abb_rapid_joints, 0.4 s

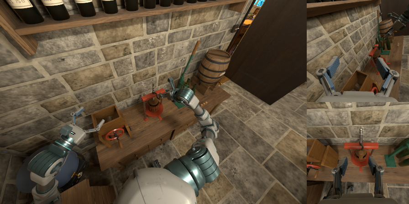R joints 25 53 8 135 -127 96 30, 467 -356 1152, 78 5 -63, 5 -100 -1, 58. L joints 42 35 -14 142 -120 64 -7, 427 77 1275, 62 -78 -7, -72 -54 -43, 96. Torso joints 400. Base. Camera 63 -39 1697, 54 -31 -79, -50 -87 0
T_ROB_R: MoveAbsJ [25.5,53.0,7.9,135.4,-126.7,96.3,30.0], vmax, fine, tool0;
T_ROB_R: g_MoveTo 57.7;
T_ROB_L: MoveAbsJ [42.4,34.8,-13.7,142.2,-120.3,64.4,-6.5], vmax, fine, tool0;
T_ROB_L: g_MoveTo 96.0;
Set_torso [399.8];
Set_base [0.0,0.0,0.0];

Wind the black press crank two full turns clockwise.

T_ROB_R: MoveAbsJ [28.9,52.7,-0.7,130.6,-131.4,98.9,33.1], vmax, fine, tool0;
T_ROB_L: MoveAbsJ [42.4,34.8,-13.6,142.3,-120.2,64.4,-6.5], vmax, fine, tool0;
